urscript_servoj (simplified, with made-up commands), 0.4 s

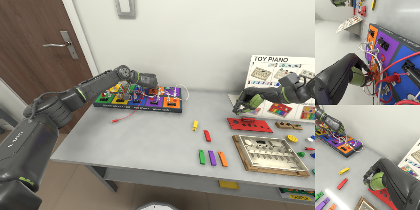R joints 95 76 -83 110 99 -59 27, 467 -273 134, -9 36 -93, 97 23 0, 0, tips 14 41 123, 18 52 126, 6 44 68, -10 41 60, -22 41 55. L joints 80 30 -78 63 108 -40 -90, 695 93 67, 69 -10 -71, 9 99 -5, 1, tips 15 -35 124, 16 -56 126, 6 -45 64, -10 -43 57, -21 -41 52. Torso joints 240. Base. Head 6 42. Camera 105 7 465, 74 7 -67, 10 -100 0
right: servoj([1.6534, 1.3302, -1.4541, 1.9137, 1.7273, -1.0221, 0.4752])
right: rq_move(255)
right: set_thumb([0.014, 0.041, 0.123])
right: set_index([0.018, 0.052, 0.126])
right: set_middle([0.006, 0.044, 0.068])
right: set_ring([-0.010, 0.041, 0.060])
right: set_little([-0.022, 0.041, 0.055])
left: servoj([1.3998, 0.5187, -1.3627, 1.1079, 1.8771, -0.7009, -1.5717])
left: rq_move(253)
left: set_thumb([0.015, -0.035, 0.124])
left: set_index([0.016, -0.056, 0.126])
left: set_middle([0.006, -0.045, 0.064])
left: set_ring([-0.010, -0.043, 0.057])
left: set_little([-0.021, -0.041, 0.052])
set_torso([0.240])
set_base([0.000, 0.000, 0.0000])
set_head([0.0999, 0.7331])

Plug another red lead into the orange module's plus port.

right: servoj([1.6531, 1.3296, -1.4543, 1.9125, 1.7277, -1.0220, 0.4744])
right: set_thumb([0.015, 0.044, 0.122])
right: set_index([0.018, 0.049, 0.125])
right: set_middle([0.006, 0.044, 0.067])
right: set_little([-0.021, 0.041, 0.055])
left: servoj([1.4219, 0.4724, -1.3548, 1.0131, 1.9160, -0.8009, -1.5742])
left: rq_move(255)
left: set_thumb([0.016, -0.042, 0.123])
left: set_index([0.017, -0.048, 0.123])
left: set_middle([0.006, -0.045, 0.063])
left: set_little([-0.022, -0.042, 0.051])
